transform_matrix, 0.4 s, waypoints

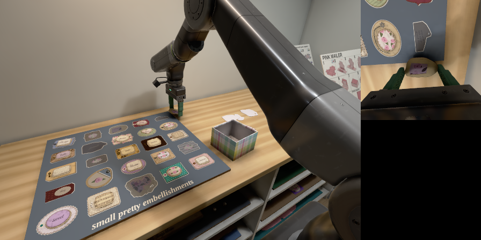R 754 -59 37, 0 0 -100, 100 1 0, 79. Base. Camera 85 276 403, 77 -41 -49, -48 -88 -1
matrix: -0.014 1.000 -0.003 0.754 1.000 0.014 0.003 -0.059 0.003 -0.003 -1.000 0.037; gripper: 0.079
base: 0.000 0.000 0.000

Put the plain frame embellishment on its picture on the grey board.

matrix: -0.014 1.000 -0.002 0.754 1.000 0.014 0.003 -0.061 0.003 -0.002 -1.000 0.036; gripper: 0.077
base: 0.000 0.019 0.000
